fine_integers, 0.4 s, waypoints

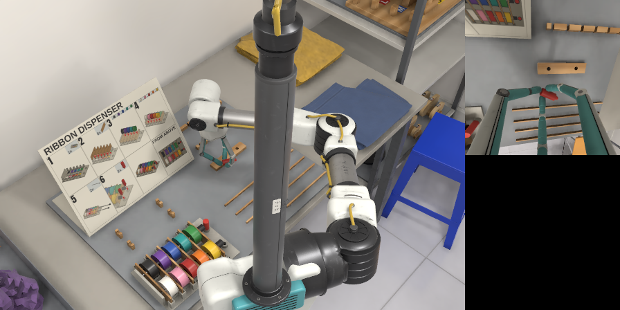R 645 -111 78, 0 -16 -99, -2 -99 16, 13, tips 0 -9 199, 13 7 201, -14 7 201. Base. Camera -496 212 1449, 63 -20 -75, -30 -95 0
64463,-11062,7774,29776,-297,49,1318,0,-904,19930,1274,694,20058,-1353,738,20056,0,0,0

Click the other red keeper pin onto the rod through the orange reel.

55774,-8646,11426,31909,5761,-312,0,0,-854,19904,394,551,19788,-538,539,19839,-4,5,1
